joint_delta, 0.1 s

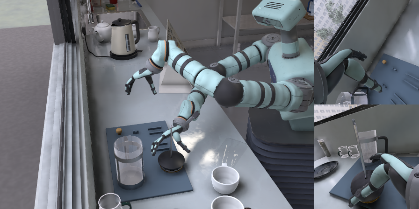R joints 95 -4 -73 50 50 -24 105, 538 346 74, -18 81 -56, 96 27 8, 81, tips 13 -25 95, 17 103 96, 4 104 96. L joints 113 61 -76 83 104 -88 76, 665 184 237, 0 0 -100, -100 -1 0, 81, tips 13 10 103, 20 -89 104, 5 -90 105. Torso joints 150. Base. Camera 460 1330 889, 11 -85 -52, -99 -11 -2

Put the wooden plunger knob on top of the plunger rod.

R490493497488491512494500t500500501i500500500m500500500 L495484498478491507496484t500488501i500516501m500513500 B500500500
